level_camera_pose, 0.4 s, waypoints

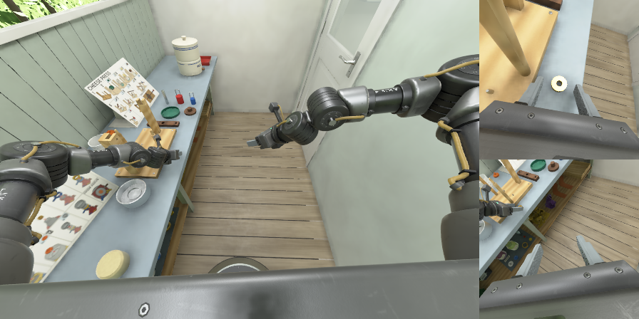R 68 438 450, -46 71 53, 76 0 65, 66. L -356 658 564, -3 71 71, 100 0 4, 60. Base. Camera 1448, 0 78 62, 100 0 0
R517609363454571553576500565066 L411664391497571571600500504060 B500500500

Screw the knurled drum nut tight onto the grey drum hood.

L411668394497571571600500504060
